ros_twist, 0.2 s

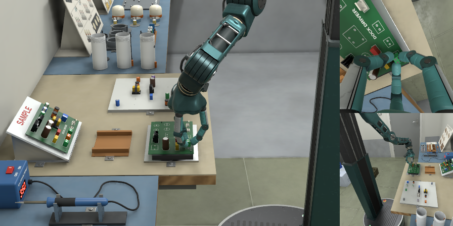R 297 346 36, -1 -1 -100, -61 79 -1, 11, tips 0 -14 152, 12 7 152, -13 7 152. Base. Camera 115 1656 749, 15 -89 -43, -99 -16 -2

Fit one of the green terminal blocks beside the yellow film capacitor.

twist: {linear: {x: 0.001, y: -0.001, z: -0.013}, angular: {x: 0.00, y: 0.00, z: 0.00}}
gripper: {position: 0.000}
thumb: {thumb_x: 0.000, thumb_y: 0.000, thumb_z: 0.000}
index: {index_x: 0.000, index_y: 0.000, index_z: 0.000}
middle: {middle_x: 0.000, middle_y: 0.000, middle_z: 0.000}
cmd_vel: {linear: {x: 0.000, y: 0.000}, angular: {z: 0.00}}
